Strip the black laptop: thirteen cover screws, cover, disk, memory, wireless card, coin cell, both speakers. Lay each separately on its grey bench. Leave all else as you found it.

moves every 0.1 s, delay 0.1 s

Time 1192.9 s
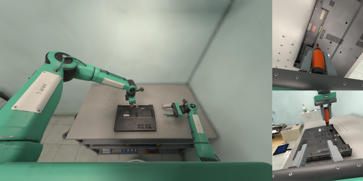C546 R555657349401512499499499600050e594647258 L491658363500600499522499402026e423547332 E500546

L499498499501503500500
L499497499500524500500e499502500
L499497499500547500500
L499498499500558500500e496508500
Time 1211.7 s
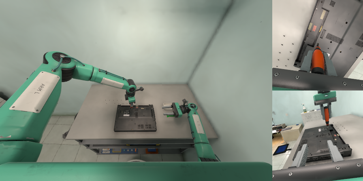C546 R555656349401512499499500600050e595647257 L491657362500600500522500403026e422547332 E500546

L500499499500504500500
L500499499500525500500
L499499499500547500500e498505500
L499499499500557500500
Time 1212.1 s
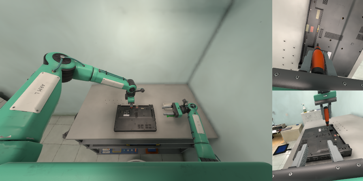C546 R555657349401512499499500600050e594647257 L491658362499600499486499401026e421548332 E500546

L500498499500560499500e498505500
L499499499500560499500
L499499499500560500500
L499500498500560500500e498508500
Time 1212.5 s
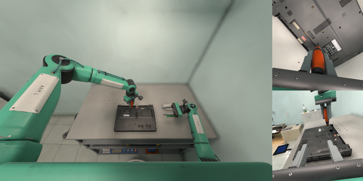C546 R555657349401512499499499600050e594647257 L491658362500600499415500448026e419551331 E500546

L500499499501561500500
L499499499501560500500e500503500
L499499499500560500500
L499498499500560500500e499505500
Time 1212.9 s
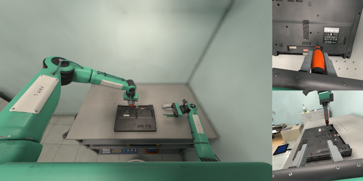C546 R555656349401512499499500600050e594647257 L491657362500600500406500535026e418552331 E500546

L499499499500560500500
L500500499500560500500e500505500
L499500499500561500500
L499499499500560500500e499503500
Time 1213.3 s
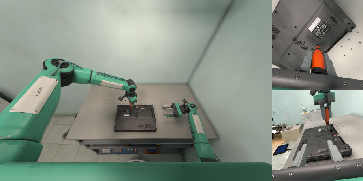C546 R555657349401512499499499600050e594647257 L491658362500600499468501595026e417554331 E500546

L499499499501560500500
L500498499501560500500e500503500
L500499498500560500500
L500499499500559500500e500504500
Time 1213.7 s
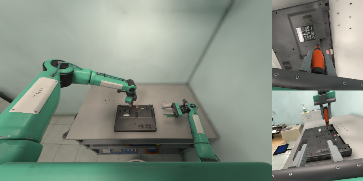C546 R555657349401512499499499600050e594647257 L491657362500600500554500584026e416555331 E500546

L499499499500560500500e501501500
L499498499500561500500
L499499499500560500500e500504500
L499500499500560500500e500504500
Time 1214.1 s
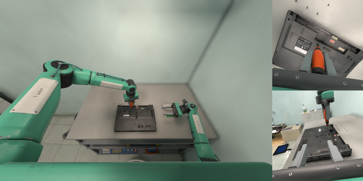C546 R555657349401512499499499600050e594647257 L491658362499600499599501510026e416556331 E500546

L500499499500560499500e500503500
L500499499500560499500
L499499499500557500500e501501500
L498503498500536500500
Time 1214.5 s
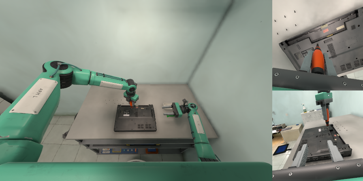C546 R555657349401512499499500600050e594647257 L491658362500600499572500430026e416556331 E500546

L499505499501509500500
L499504499500477500500
L499504499500452500500e501503500
L499504499500441500500e504501501
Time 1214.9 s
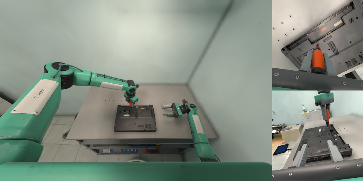C546 R555657349401512499499499600050e594647258 L491658363500600500586500449026e416557331 E500546

L499504499500439500500e504501501
L499504499500439500500e501502500
L499504499501438500500e501504500
L499504499501438500500e501502500
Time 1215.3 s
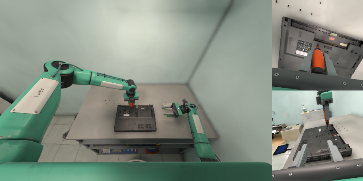C546 R555657349401512499499499600050e594647258 L491658363500600499594500534026e416556331 E500546

L499504499500438500500e501502500
L499504499500438500500e501503500
L499504499500438500500e504501501
L499504499500438500500e504501501
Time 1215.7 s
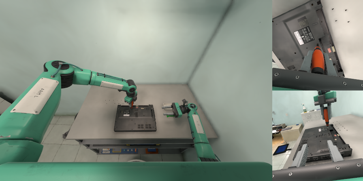C546 R555657349401512499499499600050e594647258 L491658363500600499531501595026e417556331 E500546

L499504499500439500500e501501500
L499504499500439500500e501501500
L499504499500438500500e501502500
L499504499500438500500e503501501
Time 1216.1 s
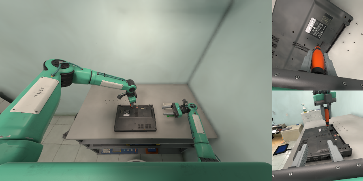C546 R555657349401512499499499600050e594647258 L491658363500600499445501584026e417554332 E500546

L499504499501439500500e503501501
L499504499501438500500e503502501
L499504499500438500500e502502501
L499504499500438499500e504502501
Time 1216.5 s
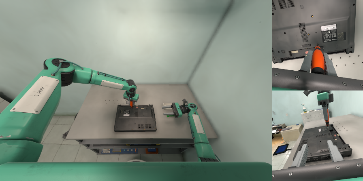C546 R555657349401512499499499600050e594647258 L491658363500600499401500510026e418553332 E500546

L498504499501438500500e504501501
L499504499500439500500e502500500
L499504499500439500500e505500501
L499504499500438500500e505499501
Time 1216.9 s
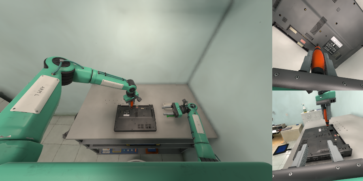C546 R555657349401512499499499600050e594647258 L491658363500600499430499429026e419551332 E500546

L499504499501438500500e505499501
L498504499501438500500e505499501
L498504499501443500500e508494501
L498501499500464500500e509491501
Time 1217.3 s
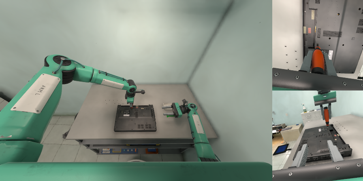C546 R555657349401512499499499600050e594647258 L491658363500600500510500400026e421549332 E500546

L499498499500485500500
L499497499
hold
hold
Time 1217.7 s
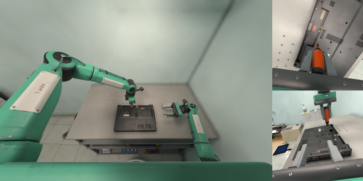C546 R555657349401512499499500600050e594647257 L491657362500600499523499403026e422546332 E500546

hold
L500499499501525500500
L500499499500550500500e497508500
L499500498500560500500
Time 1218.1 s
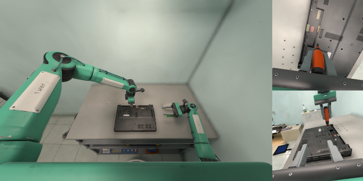C546 R555657349401512499499500600050e594647257 L491657362500600500486500401026e421548332 E500546

L499499499500559500500e497508500
L499499499500559500500e498506500
L499499499500561500500
L499499499500561500500e498507500
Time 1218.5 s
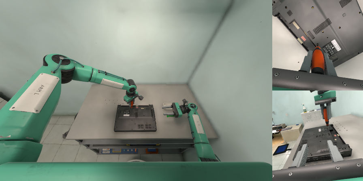C546 R555657349401512499499499600050e594647257 L491657362500600500414500448026e419550331 E500546

L499499499500560500500
L499499499500559500500e499505500
L499500499500559500500
L500499499500560500500e500505500
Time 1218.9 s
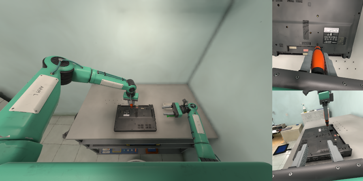C546 R555656349401512499499499600050e594647257 L491657362500600500406500534026e418552331 E500546

L499499499500561500500
L499498499500560500500e499505500
L499499499500560500500e500503500
L500499499500560500500
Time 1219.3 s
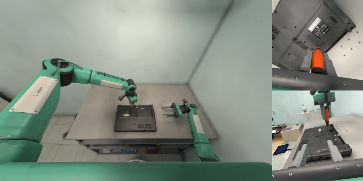C546 R555657349401512499499499600050e594647257 L491657362500600499468501595026e417553331 E500546

L500500499500560500500e500505500
L499499499500560500500
L500499499501560500500e500502500
L500499499501561500500
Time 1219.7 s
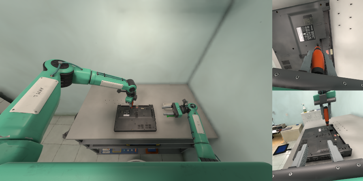C546 R555657349401512499499500600050e594647257 L491657362500600500553501585026e417555331 E500546

L499499499500561500500e500504500
L499499499500560500500e500503500
L499499499500560500500
L499499498500560500500e500503500
